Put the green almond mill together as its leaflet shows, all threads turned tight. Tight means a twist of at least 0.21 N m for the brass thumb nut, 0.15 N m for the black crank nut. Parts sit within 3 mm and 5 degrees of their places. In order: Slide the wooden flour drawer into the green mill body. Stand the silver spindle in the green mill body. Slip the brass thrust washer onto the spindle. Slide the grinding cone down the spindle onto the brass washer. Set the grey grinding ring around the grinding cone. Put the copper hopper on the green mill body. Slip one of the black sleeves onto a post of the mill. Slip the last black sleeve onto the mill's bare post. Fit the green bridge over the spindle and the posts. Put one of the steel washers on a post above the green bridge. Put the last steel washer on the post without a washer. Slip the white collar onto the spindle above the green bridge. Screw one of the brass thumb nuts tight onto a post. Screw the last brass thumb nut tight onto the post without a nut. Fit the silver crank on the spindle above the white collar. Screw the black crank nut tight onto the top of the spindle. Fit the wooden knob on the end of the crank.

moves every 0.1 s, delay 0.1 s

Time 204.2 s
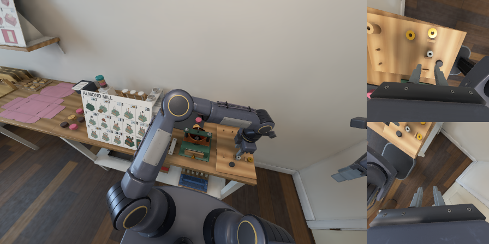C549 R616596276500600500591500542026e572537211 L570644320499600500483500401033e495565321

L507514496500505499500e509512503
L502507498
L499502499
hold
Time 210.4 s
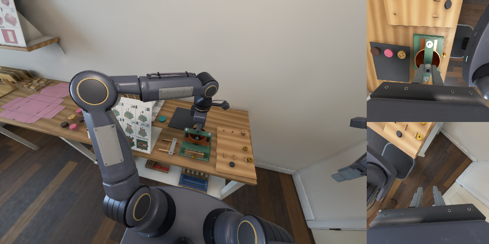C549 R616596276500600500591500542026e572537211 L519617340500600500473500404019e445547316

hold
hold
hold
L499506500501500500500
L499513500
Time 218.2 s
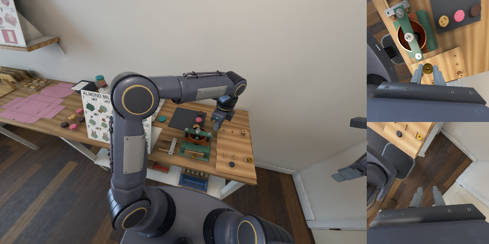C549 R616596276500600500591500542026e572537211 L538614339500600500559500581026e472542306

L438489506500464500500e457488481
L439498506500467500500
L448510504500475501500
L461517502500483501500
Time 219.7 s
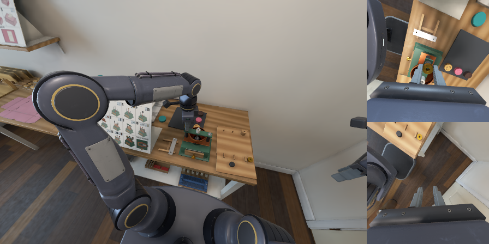C549 R616596276500600500591500542026e572537211 L505619344500600500501500600026e449535296

L499506499
L499505499
L499506499
hold
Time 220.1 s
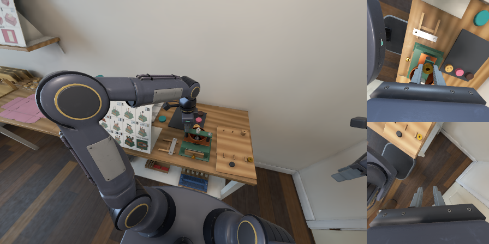C549 R616596276500600500591500542026e572537211 L505622344501600500501500600026e449535296

hold
hold
L500501499501514499500
L500501500501531499500
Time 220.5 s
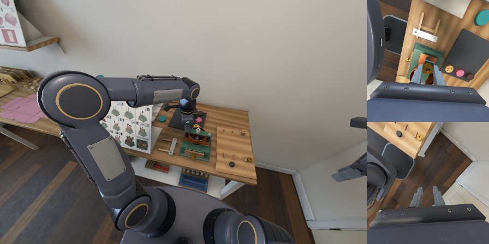C549 R616596276500600500591500542026e572537211 L505623344501600500503500600026e449535296

L500501500501546499500
L500501499500555500500
L500501499500559500500
L500501499500561499500
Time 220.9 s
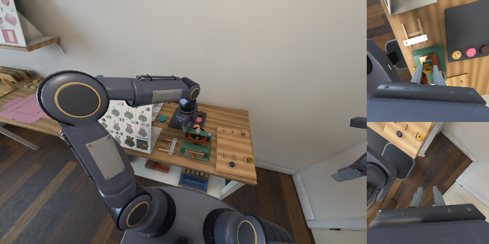C549 R616596276500600500591500542026e572537211 L505623344501600500565500576026e448536298

L500501499500561499500
L500501499500560500500
L499501499500561500500
L499501499500562499500
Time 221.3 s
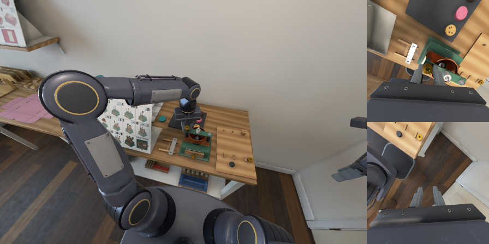C549 R616596276500600500591500542026e572537211 L505623344500600499600500500026e446538301

L499501499500561500500
L499502499500562500500
L499502499500561499500e492506509
L499502499500561499500
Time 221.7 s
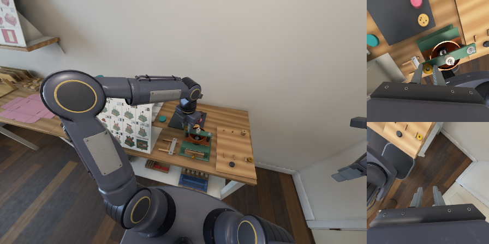C549 R616596276500600500591500542026e572537211 L505623344499600500564500423026e443539303

L499502499500561500500
L499502499500561500500
L499502499500562500500
L499502499500561500500
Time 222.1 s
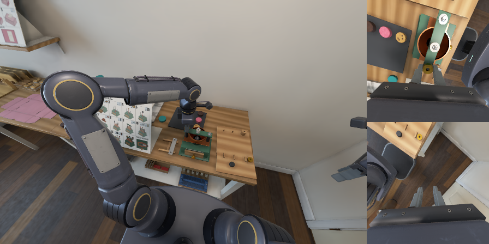C549 R616596276500600500591500542026e572537211 L505623344499600501482501402026e440541306

L499502499500562500500
L499502500500561500500e491509511
L499502500500562500500
L499502500500561500500
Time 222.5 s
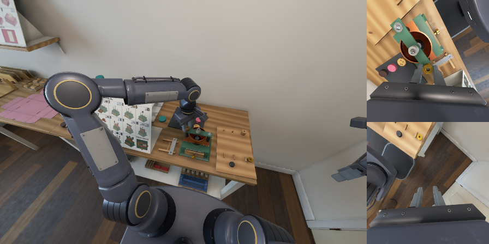C549 R616596276500600500591500542026e572537211 L505623344500600502413501451026e437544310

L499501500500561500500
L499501500500561500500
L499501500500551500500
L499501500500540500510
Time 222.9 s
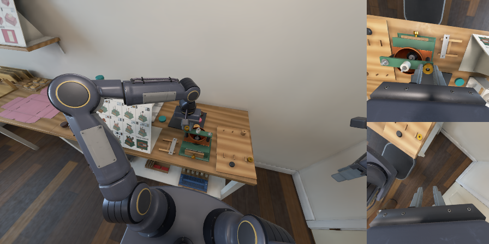C549 R616596276500600500591500542026e572537211 L505623344501600502405500533026e434547314

L499501500500524500509
hold
hold
hold
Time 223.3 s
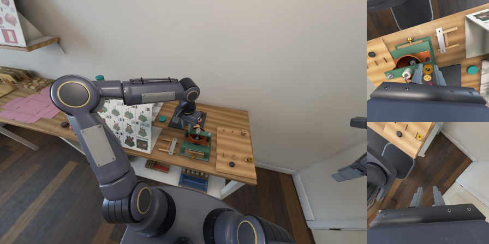C549 R616596276500600500591500542026e572537211 L505623344501600502419500558033e433549315

L500500499
L500499499500498500500
L499499499500486500500
L499499499500471500500
